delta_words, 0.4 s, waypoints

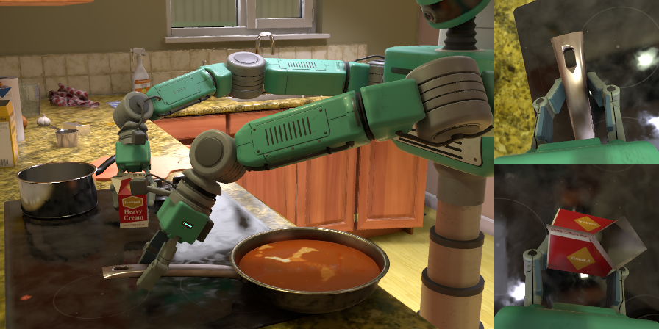R -241 390 1125, 8 80 -60, -99 0 -13, 55. L -161 393 794, -54 82 -18, -32 0 95, 28. Base. Camera 455, 0 26 96, 100 1 0

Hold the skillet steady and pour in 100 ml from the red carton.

R right 57 up 49 near 29 tipaway 0 close 3 L right 0 tipaway 0 close 10 B500500500
